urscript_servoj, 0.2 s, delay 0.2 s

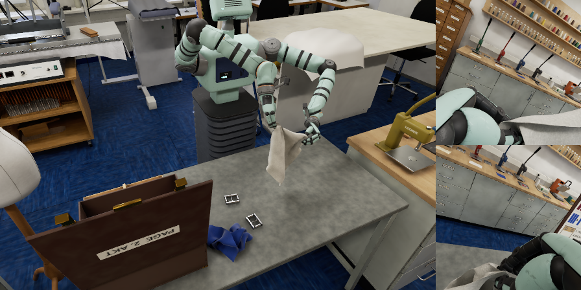R joints 133 35 -124 90 111 -64 135, 575 -60 359, 15 20 -97, 81 -58 0, 0, tips 15 39 102, 19 48 105, 6 42 103. L joints 63 60 -81 98 127 21 23, 574 103 231, 23 -94 -27, -97 -23 -2, 0, tips 14 -39 104, 18 -44 106, 4 -33 102. Torso joints 312. Base. Camera 1308 -578 935, -74 30 -61, 38 92 -2
servoj([2.3220, 0.6113, -2.1676, 1.5628, 1.9386, -1.1207, 2.3591]) # right
rq_move(255) # right
set_thumb([0.015, 0.039, 0.102]) # right
set_index([0.019, 0.048, 0.105]) # right
set_middle([0.006, 0.042, 0.103]) # right
servoj([1.1054, 1.0458, -1.4160, 1.7189, 2.2205, 0.3732, 0.3955]) # left
rq_move(255) # left
set_thumb([0.014, -0.039, 0.104]) # left
set_index([0.018, -0.044, 0.106]) # left
set_middle([0.004, -0.033, 0.102]) # left
set_torso([0.312])
set_base([0.000, 0.000, 0.0000])

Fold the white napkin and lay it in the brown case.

servoj([2.3026, 0.6641, -2.1387, 1.6412, 1.8743, -1.0809, 2.2289]) # right
set_thumb([0.018, 0.067, 0.084]) # right
set_index([0.016, 0.024, 0.092]) # right
set_middle([0.004, 0.034, 0.098]) # right
servoj([0.8537, 1.0433, -0.9199, 1.6481, 2.1180, -0.3092, 0.5862]) # left
set_thumb([0.018, -0.074, 0.081]) # left
set_index([0.015, -0.015, 0.089]) # left
set_middle([0.005, -0.027, 0.097]) # left
set_base([0.000, 0.000, 0.0001])
